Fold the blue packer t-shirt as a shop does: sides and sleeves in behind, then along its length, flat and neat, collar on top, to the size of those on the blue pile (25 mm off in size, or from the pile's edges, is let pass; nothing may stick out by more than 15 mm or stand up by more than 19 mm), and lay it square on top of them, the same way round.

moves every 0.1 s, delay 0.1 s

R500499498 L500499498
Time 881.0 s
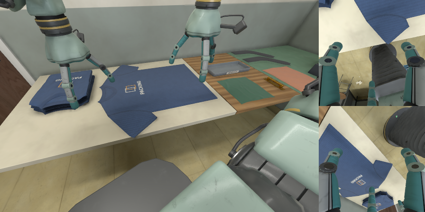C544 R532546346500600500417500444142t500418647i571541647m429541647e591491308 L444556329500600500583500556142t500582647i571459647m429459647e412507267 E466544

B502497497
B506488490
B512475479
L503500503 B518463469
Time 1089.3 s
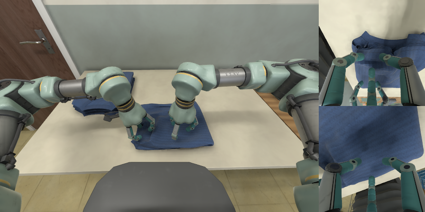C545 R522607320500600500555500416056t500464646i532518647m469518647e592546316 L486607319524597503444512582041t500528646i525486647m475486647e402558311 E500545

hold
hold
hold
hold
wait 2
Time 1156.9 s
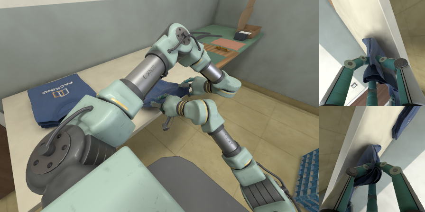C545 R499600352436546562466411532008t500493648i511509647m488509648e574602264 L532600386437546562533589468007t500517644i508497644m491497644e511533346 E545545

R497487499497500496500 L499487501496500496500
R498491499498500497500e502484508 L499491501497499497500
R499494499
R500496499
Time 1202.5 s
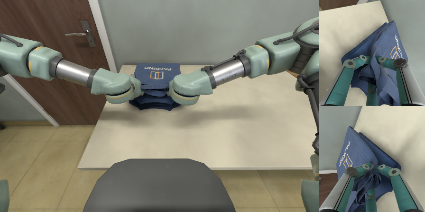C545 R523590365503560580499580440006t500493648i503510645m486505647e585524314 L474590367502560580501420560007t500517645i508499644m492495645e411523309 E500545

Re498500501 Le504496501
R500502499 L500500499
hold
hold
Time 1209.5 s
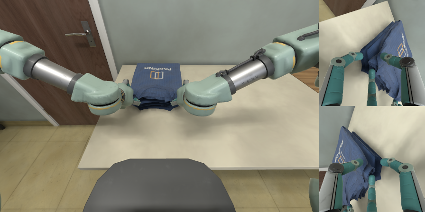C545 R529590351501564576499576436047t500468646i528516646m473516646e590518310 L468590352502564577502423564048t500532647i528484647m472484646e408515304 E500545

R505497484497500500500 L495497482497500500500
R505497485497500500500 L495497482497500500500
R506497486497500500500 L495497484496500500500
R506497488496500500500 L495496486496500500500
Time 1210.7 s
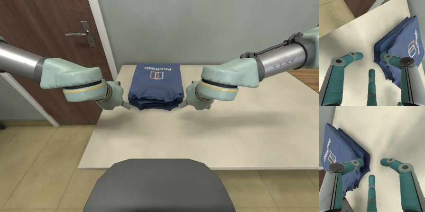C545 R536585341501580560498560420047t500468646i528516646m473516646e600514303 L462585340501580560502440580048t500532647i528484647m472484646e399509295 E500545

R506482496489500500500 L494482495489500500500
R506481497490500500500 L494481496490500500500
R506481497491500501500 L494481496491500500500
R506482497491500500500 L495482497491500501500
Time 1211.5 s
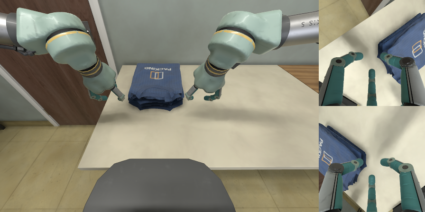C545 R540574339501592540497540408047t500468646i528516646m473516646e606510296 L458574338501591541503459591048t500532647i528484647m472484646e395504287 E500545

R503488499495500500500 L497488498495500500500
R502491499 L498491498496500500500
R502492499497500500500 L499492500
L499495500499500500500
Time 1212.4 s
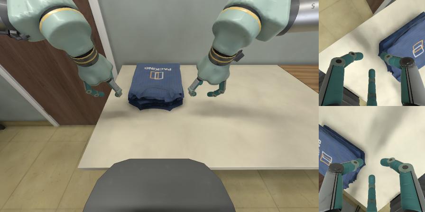C545 R541569339501594534497534406047t500468646i528516646m473516646e606508295 L457570338501594535503465594048t500532647i528484647m472484646e395502286 E500545

R492500514 L508499514500499500500e513497510
R489500519501499500500 L510500519
R487501523 L512501524501499500500
R485502526 L514502526
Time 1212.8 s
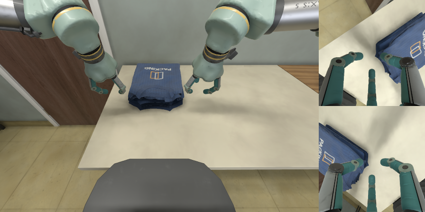C545 R537570345500594534498534406047t500468646i528516646m473516646e602508298 L460570344501594535502465594048t500532647i528484647m472484646e400502290 E500545

R484503528501500500500 L514503528
R484504528502500500500 L515504528501499500500
R485505527 L514505528
R485506527502499500500 L515506527
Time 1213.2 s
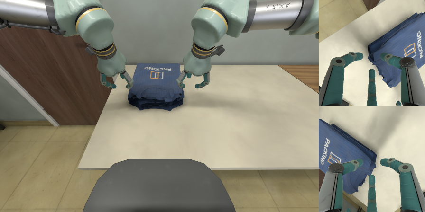C545 R532571354501594535498535406047t500468646i528516646m473516646e596509302 L465572353500594535501465594048t500532647i528484647m472484646e405503294 E500545

R486506527 L514506526502500500500
R486507526 L514507526
R486507525501499500500 L513507526502499500500
R486509525 L513508526
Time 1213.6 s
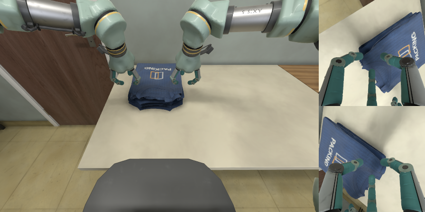C545 R526575365500593536499536407047t500468646i528516646m473516646e587513309 L470575365500593536501464593048t500532647i528484647m472484646e414506302 E500545

R486510525502500500500 L513510525
R487513524 L513512524
R488514522501500500500 L512514521
R490515519 L510514518
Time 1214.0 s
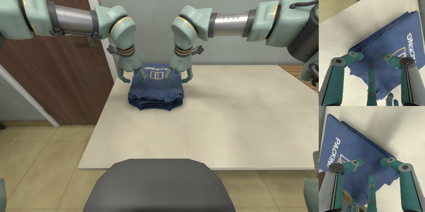C545 R522579373500593537499537407047t500468646i528516646m473516646e582516312 L474578373500593537500463593048t500532647i528484647m472484646e420510306 E500545

R492512515 L508512514
R495509510 L505509510
R497504505 L503504505
L501501501
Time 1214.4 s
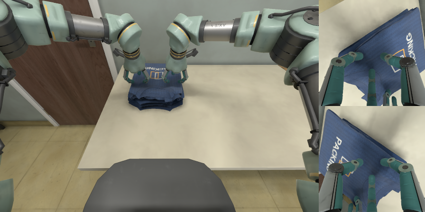C545 R519583379500593537499537407047t500468646i528516646m473516646e577520315 L477583378500593537500463593048t500532647i528484647m472484646e424514310 E500545

hold
hold
R500500499 L500501499
R500502499 L500503499
R500505499 L500505499
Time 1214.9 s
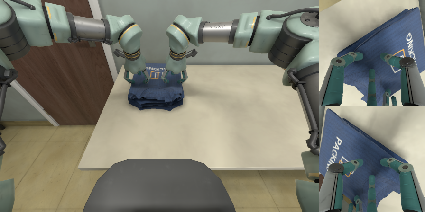C545 R519584379500593537499537407047t500468646i528516646m473516646e576521316 L477584378500593537500463593048t500532647i528484647m472484646e425514311 E500545

R500506498 L500506498
R500507498 L500507498
R500507498 L500508499
R500508498 L500508499501501500500
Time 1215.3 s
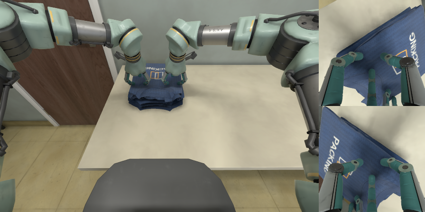C545 R519586379500593537499537407047t500468646i528516646m473516646e576522316 L477586378500593537500463593048t500532647i528484647m472484646e425516311 E500545

R500507499 L500508499
R500506499e498503501 L500506499
R500504499 L500505499
R500502499
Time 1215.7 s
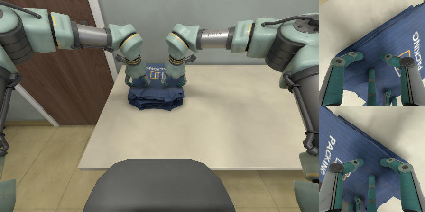C545 R519589379500593537499537407047t500468646i527516646m473516646e576523317 L477589378500593538501462593048t500532647i528484647m472484646e424517312 E500545

Li499501500
Rm499500501
hold
Lm500500501
Ri500501501
Rm499501500
Li500499499
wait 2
Ri501501500
Li500499501
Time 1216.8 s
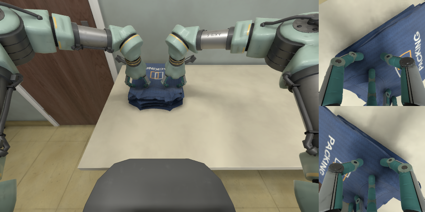C545 R519590379500593537499537407047t500468646i527516647m472516646e576523317 L477590378500593538501462593047t500532647i527484646m473484647e424518312 E500545

R500500499
Li500499501
Lm500500499
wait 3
Rm500501501
Lm500499501
hold
Ri501501500
hold
hold
Rm499501500
Ri501501501 Li501500500
R501499498 L500499498m499500500
R501499497m498500500 L500499497
R501499496 L500499495i500499500
R500499495 L500499495
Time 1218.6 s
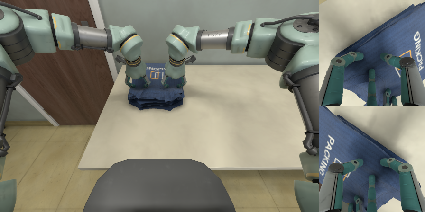C545 R519590379500593537499537407047t500468646i527516647m473516647e576523316 L477590378500593538501462593047t500532647i528485646m473485647e424518312 E500545

R500499494m499501500 L500498494
R500498494 L500498494
R500498494m500502500 L500498494
R500498495i501502500 L501499495m500498500
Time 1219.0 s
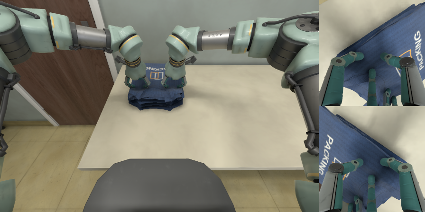C545 R519590377500593537499537407048t500468646i528515647m472515647e577523316 L477590376500593538501462593047t500532647i528485646m472485647e423517312 E500545

Li500498501
L500499498
Rm500501500
Ri500501499 Li500498500
Ri499501499m501501500 L500499498
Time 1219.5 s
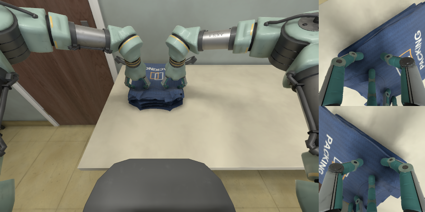C545 R519590376500593537499537407048t500468646i528516646m472516647e577522316 L477589376500593538501462593047t500532647i527484647m473484646e423517311 E500545

hold
Lm500498501
hold
Ri500500501
Lm500499500
Ri499500501
hold
hold
hold
Li501498500
hold
hold
hold
Li500498500
hold
Ri500500499
Rm501500500
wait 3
Lm499500500
Li500499501
hold
Ri500500501m500500501
R500499498
R500499497 L500499498i501499500
R501499496m500501500 L500499497m500499499
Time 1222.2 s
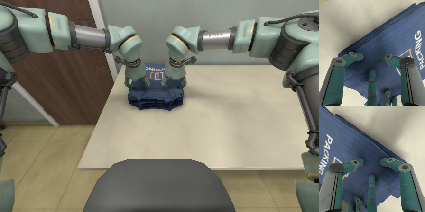C545 R519590376500593537499537407047t500468646i528516647m473515647e577522316 L477589376500593538501462593047t500532647i527484647m472485647e423517311 E500545

R501499495i499500500 L500499495
R501499494 L500499494m500498500
R500499493 L500499493
R500499493i500501500m499502499 L499499493
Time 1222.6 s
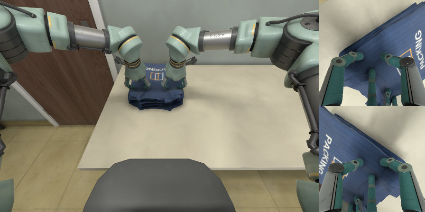C545 R519590374500593538499538407046t500468646i527515647m473515647e578522315 L477589374500593538501462593047t500532647i527485647m472484646e422516311 E500545

R500499494 L499499494i501498500
R501499495i500502500 L499499495
L500499497
hold
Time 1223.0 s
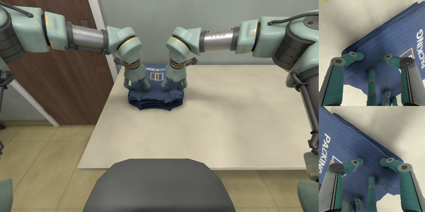C545 R519590373500593538499538407047t500468646i527515647m472516646e579522315 L477590373500593538501462593047t500532647i528484646m472484646e422516311 E500545

R500499498i501502500
Rm501501501
Li500498501
Ri501502500m501500501 Lm501500501
hold
Ri501502500
hold
hold
Ri500502501
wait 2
Rm500500499
Li500498500
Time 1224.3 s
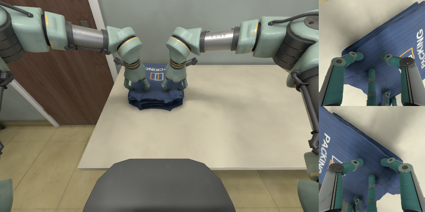C545 R519590373500593537499537407048t500468646i528516647m473516646e579522315 L477589373500593538501462593047t500532647i527484647m473484647e422516311 E500545

Ri500501500 Lm500500499
Rm500501500 L500498499
R500496499 L500495499i501498500
R500492500 L500492500
R500487500 L500487500m500499500
R500483500 L500483500
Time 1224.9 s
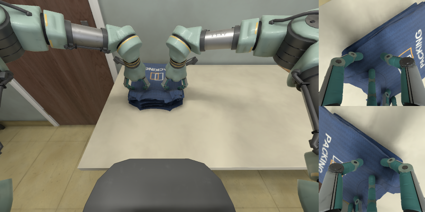C545 R519588373500593537499537407048t500468646i527517647m473516646e579521315 L477588373500593538501462593047t500532647i528483647m473484646e422515310 E500545

R500482500i500499500 L500482499i500501500m500500501e505491497
R500483499m500499500 L500483498
R501486496 L500486496m500501500
R501487493 L500487494
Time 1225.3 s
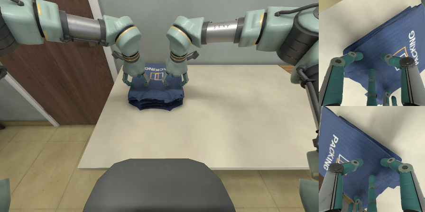C545 R519583373500593537499537407048t500468646i528516647m473516646e579518314 L477582373500593538501462593048t500532647i528483647m473484647e422512309 E500545

R501488489 L499488489
R501489486 L498489485
R502490482 L498490481
R502492480 L498493480
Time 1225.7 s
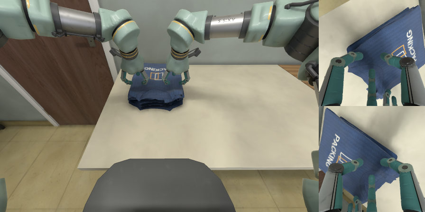C545 R520579370500593538499538407047t500468646i528516647m473516646e580515312 L477579369500593538501462593047t500532647i528484647m473485646e421509307 E500545

R502494482 L498494483
R501496486 L498496487
R501498492 L499498492
hold
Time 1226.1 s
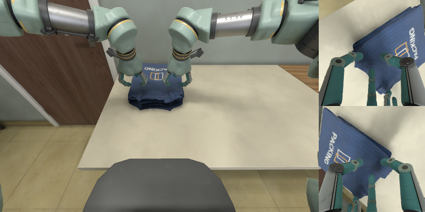C545 R520577364500593538499538407047t500468646i528516647m473516646e583513310 L476577364500593538501462593047t500532647i528484647m473485646e418506304 E500545

hold
hold
R500500498t500505500i495497500m504498500 L500499498t500495500i495503500m504502500
R500501497t500512500i490494500m510495500 L500501498t500488500i489506500m510505500
R500503496t500509500i493496500m507496500 L499503496t500498499i497502499m503502499
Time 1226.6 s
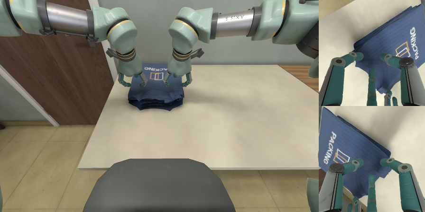C545 R520578364500593537499537407039t500473647i524514647m476514646e583513310 L476577363500593538501462593039t500527647i524486647m476486647e418506304 E500545

R500505496t500505498i493496497m506496498 L498505496t500492497i490506496m511506496
R500506496t500502500i497498500m502499500 L498506495499499500500t500496500i496503500m504502500
R500507495t500503499i495497498m504498499 L498508495t500493499i492505498m507504498
R500507495t500510497i489493495m511494495 L499508496t500490496i488507494m511507494
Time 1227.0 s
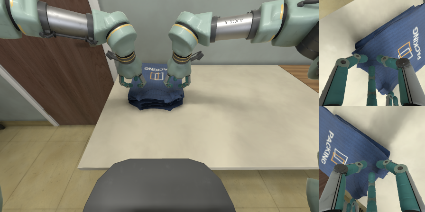C545 R520580362500593537499537407026t500479646i517510646m481511646e583514311 L475580362500593537500463593023t500520646i517490646m484490645e417507304 E500545

R500508496t500501501i500500501m501499501 L499509497t500500501i499500500m500500501
R500508498t500502499i497498499m503498499 L499508498t500496499i495503498m505503499
R500508499t500506498i492496497m508496497 L499509498t500505503i507496504m493496504
R500508499t500498501i503502502m497502502 L499508498i505497503m495497503
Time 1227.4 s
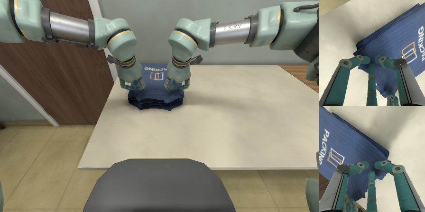C545 R520583362500593537499537407016t500483645i513508645m486508645e584515311 L475583361500593537500463593012t500516645i511493643m488493644e417509305 E500545

R500508498t500496502 L500509498
R501508498 L500509499
R501508499i504502501 L500509499
R501507499 L500508499
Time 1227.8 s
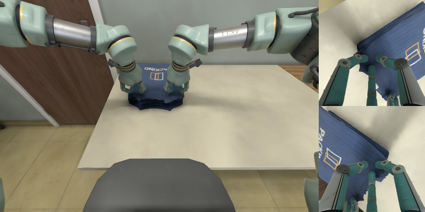C545 R520586362500593537499537407022t500481646i516509646m483510647e584517312 L475587361500593537500463593023t500520646i517490646m483490647e416511306 E500545

R501507499 L500507499
R501505499 L500505499
R501504499 L500504499
hold
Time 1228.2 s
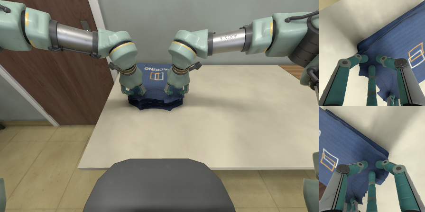C545 R521589362500593537499537407023t500480646i517509646m483510647e584519313 L475590361500593537500463593023t500520646i517490646m483490647e416512307 E500545

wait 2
Ri501501501
R500500499 L500500499
R500501500
R500502500 Li501500501
R500502501 L500500500
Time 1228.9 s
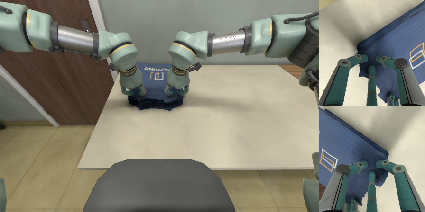C545 R521590362500593537499537407023t500480646i517510647m483510647e584519313 L475590361500593537500463593023t500520646i517490646m483490647e416513307 E500545

R500502500i501501500
R500502500 Li501499500
L500500499
R500501500 L500501499
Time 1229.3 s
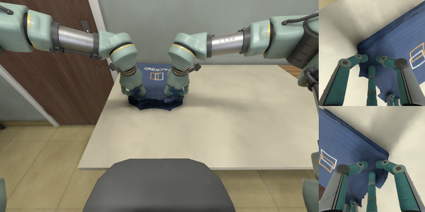C545 R521591362500593537499537407023t500480646i517510646m483510647e584520313 L475590362500593537500463593023t500520646i517491647m483490647e416513307 E500545

hold
Ri502502501
hold
Rm499500500 Li501498501
Lm500500499
R501499500t500495500i506504501m495502500 L500499500t500504500i506496501m496497499
R501496500t500488500i514508501m487507500 L500496500t500512500i514491500m488493499
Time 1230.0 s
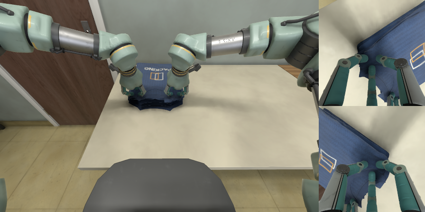C545 R521591362500593537499537407023t500480646i517510646m483510646e584520314 L475591362500593537500463593023t500520646i517491646m483490646e416513308 E500545

R501493500i516509501m485508500 L500492499i515490500m487492500
R500488499i515508501m486507500 L500487499i515490500m487492500
R500483498i510505500m491505500 L500483499m491494500
R500480498i501500500m500500501 L501480499i499501500m499500501
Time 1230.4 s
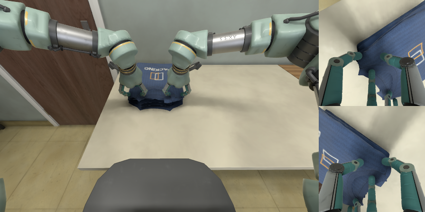C545 R521588362500593537499537407053t500469646i532519647m469517646e584519313 L475588362500593537500463593052t500531646i532481646m470483646e416512307 E500545

R500480499501501500500i495497499m504498500 L501480499501500500500i495504500m503502501
R500482502503500500500 L500482502503501500500m505503501
R500483505505500500500i495497500m504498500 L500484505504500500500
R501485510505500500500 L499485510506500500500
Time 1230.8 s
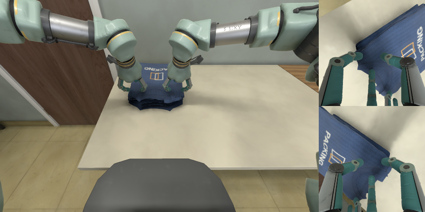C545 R521582363500592539499539408050t500469646i529517646m471516646e584516311 L475582362500592538501462592049t500532646i528484646m471483647e416509305 E500545

R502486515506500500500 L500486515506500500500
R503487520506500500500 L500488520506501500500
R503489524506500500500 L500489524506500500500
R503490527506500500500 L500490527506500500500
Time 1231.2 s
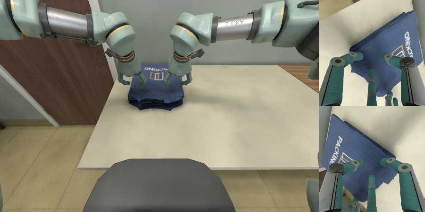C545 R522577369500589545499545411047t500469646i527516647m473515647e584514311 L475577368500589545501455589047t500532646i528484646m473484647e417508304 E500545

R503491528506500500500 L499491528506500500500
R503492529506500500500 L499492529506501500500
R503493529506500500500 L499493529507500500500
R503495527506500500500 L500494527507500500500
